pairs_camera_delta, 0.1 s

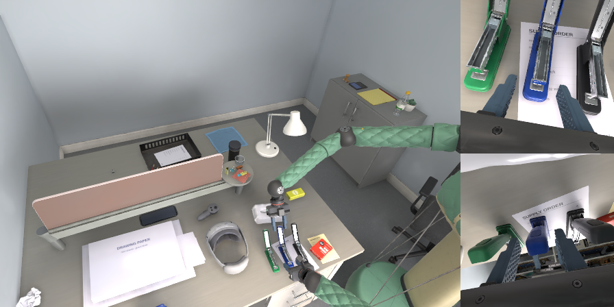R 254 381 1471, 11 98 16, 95 -15 26, 48. L 300 543 1398, -27 0 96, 95 -15 27, 56. Base. Camera 1345, 7 -73 -68

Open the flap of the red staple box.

R: position x=+1 y=-14 z=-13 | L: position x=+7 y=-10 z=-28 | base forward=+0 left=+0 turn_left=+0.0
